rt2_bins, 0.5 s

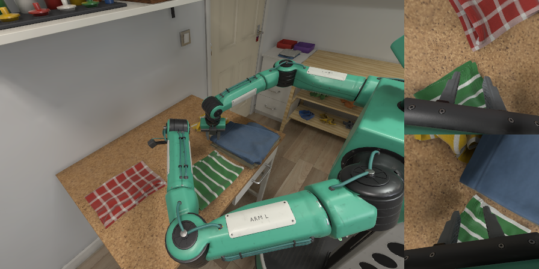R 637 96 901, 13 -16 -98, -78 -62 0, 40. L 646 349 905, 14 15 -98, 72 -70 0, 40. Base. Camera 175 654 1555, 52 -54 -66, -75 -66 -4

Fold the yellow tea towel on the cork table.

0 128 128 128 128 128 128 163 128 128 128 128 128 128 163 155 127 129
